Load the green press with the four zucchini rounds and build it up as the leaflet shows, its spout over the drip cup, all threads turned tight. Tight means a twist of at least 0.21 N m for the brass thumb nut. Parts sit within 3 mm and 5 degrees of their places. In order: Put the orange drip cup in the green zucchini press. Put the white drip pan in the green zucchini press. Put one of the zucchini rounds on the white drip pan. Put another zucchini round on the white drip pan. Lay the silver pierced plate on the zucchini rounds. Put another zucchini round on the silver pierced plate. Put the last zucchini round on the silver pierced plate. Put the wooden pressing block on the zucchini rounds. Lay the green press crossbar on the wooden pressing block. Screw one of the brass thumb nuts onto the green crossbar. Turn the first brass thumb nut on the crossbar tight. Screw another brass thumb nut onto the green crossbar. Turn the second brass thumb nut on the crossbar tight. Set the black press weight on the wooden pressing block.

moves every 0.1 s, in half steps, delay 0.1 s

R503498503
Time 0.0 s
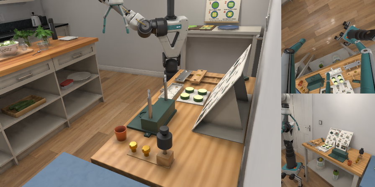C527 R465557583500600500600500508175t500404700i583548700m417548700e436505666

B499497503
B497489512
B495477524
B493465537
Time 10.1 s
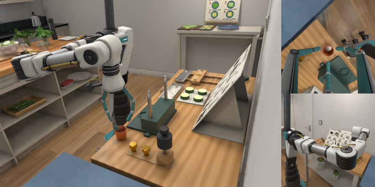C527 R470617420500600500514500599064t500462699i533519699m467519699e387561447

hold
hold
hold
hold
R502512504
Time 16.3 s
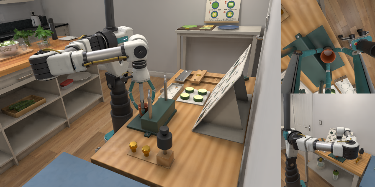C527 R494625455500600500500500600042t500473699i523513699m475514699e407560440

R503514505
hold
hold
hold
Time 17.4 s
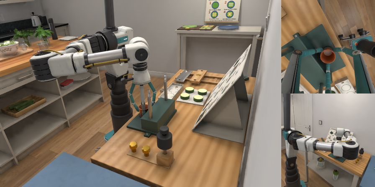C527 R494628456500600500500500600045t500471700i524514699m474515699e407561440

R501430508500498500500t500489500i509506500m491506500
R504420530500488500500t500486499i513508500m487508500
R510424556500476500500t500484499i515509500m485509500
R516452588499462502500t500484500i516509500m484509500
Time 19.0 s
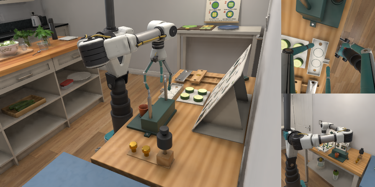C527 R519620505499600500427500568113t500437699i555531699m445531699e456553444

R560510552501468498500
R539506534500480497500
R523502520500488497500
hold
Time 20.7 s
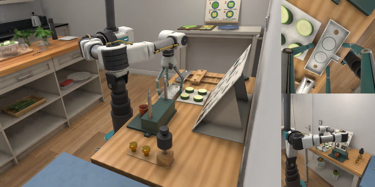C527 R531634514500600500413500549113t500437699i555531699m445531699e471560449

Rt500503500i497498500m503499500
Rt500509500i492496500m508496500
Rt500512500i489494500m511494500
Rt500512500i490494500m511494500
Rt500505500i494496500m505497500
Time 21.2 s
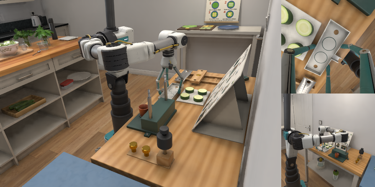C527 R531634514500600500413500549097t500444699i547528699m453528699e471560449

Rt500513499i486490499m513491499
Rt500522498i477484497m522484497
Rt500523498i479483497m521484497
Rt500530496i481480496m518481496
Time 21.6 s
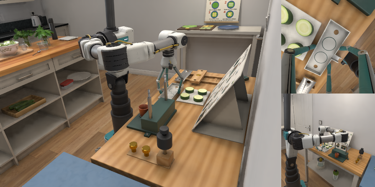C527 R531634514500600500413500549083t500445699i536527699m464526699e471560449

R500488503t500527497i488480497m511480497
R500476503t500525497i492480497m508481497
R499450502t500523498i495481498m504482498e492468501
R496426499t500522498i498482498m502483498
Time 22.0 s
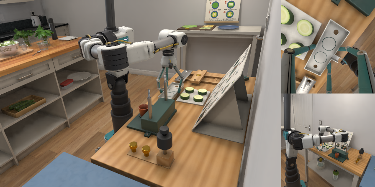C527 R531633514500600500413500549081t500445699i534526699m465526699e471560449

R489398491i499483499m501484499
R480380483t500524498i498482498m502482498
R471372467t500526498i496481498m504481498
R457374455t500527498i495480498m504480498
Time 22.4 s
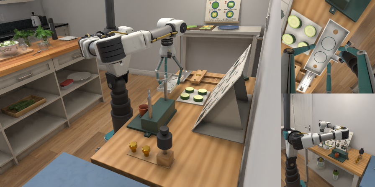C527 R529616512500600500413500549082t500443699i536524699m465524699e468552449

R447384439i495479497
R441394428499500502500t500528497i496479497
R437406414m504480497e395462478
R438418404e387462481
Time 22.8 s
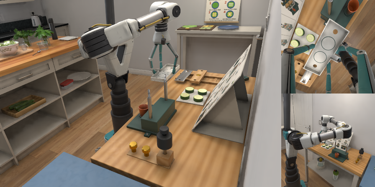C527 R521598502501600500413500549082t500442699i535523699m465523699e457544446

R443426395e379456487
R449432387t500531497i495479497m504480497e389464494
R462436382m505480497e401464501
R471438377e417470505
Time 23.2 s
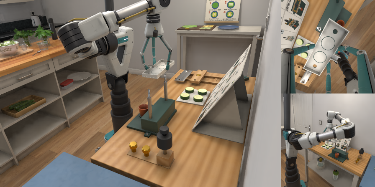C527 R511586484500600500413500549082t500442699i535522699m465522699e438537444

R481446372i494479497e432472508
R488454370e445476508
R493476377
R496498388
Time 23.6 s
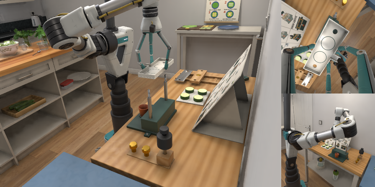C527 R508578463500600501413500549082t500442699i535522699m465522699e426532445

R498518419
R501528450
R500524482
R501516496
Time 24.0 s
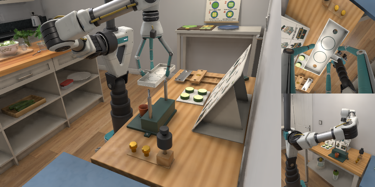C527 R508581449500600500413500549082t500442699i535522699m465522699e423534444

hold
hold
hold
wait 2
R498502506
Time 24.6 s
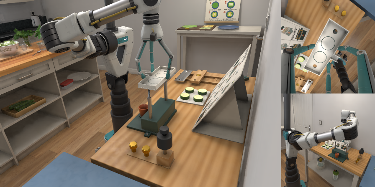C527 R508582449500600500413500549082t500442699i535522699m465522699e423535444

R496510507
R495522506
R496532505
R499544504
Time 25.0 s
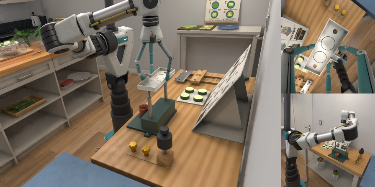C527 R507585449500600500413500549082t500442699i535522699m465522699e422536444

R499550504
R499548504
R500542503
R500546503e488518495
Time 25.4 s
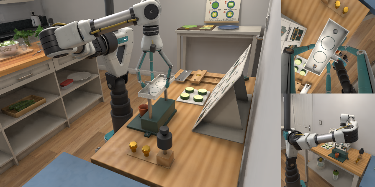C527 R507593449500600500413500549082t500442699i535522699m465522699e421539442

R502556504
R499572504
R499582504
R499584502
